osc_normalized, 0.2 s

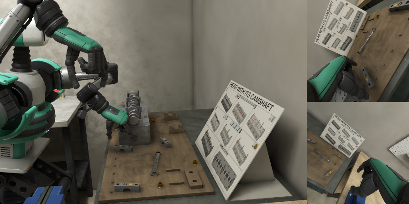R 348 -346 1215, 0 0 -100, 100 1 0, 30, tips 15 16 125, 15 78 126, 6 44 74, -10 40 66, -22 39 59. L 387 28 921, 10 30 -95, -95 32 0, 62, tips 15 6 124, 15 -99 126, 6 -43 74, -10 -40 66, -22 -39 60. Base. Camera 466 -1036 1341, 5 97 -26, 100 -6 -5

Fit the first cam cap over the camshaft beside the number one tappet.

[0.000, 0.000, 0.000, 0.000, 0.000, 0.000, 0.37, 0.000, 0.000, 0.000, 0.000, 0.000, 0.000, 0.000, 0.000, 0.000, 0.000, 0.000, 0.000, 0.000, 0.000, 0.000, 0.001, 0.000, -0.090, 0.000, 0.000, 0.000, -0.29, 0.000, 0.000, 0.000, 0.000, 0.000, 0.000, 0.000, 0.000, 0.000, 0.000, 0.000, 0.000, 0.000, 0.000, 0.000, 0.000, 0.000, 0.000]
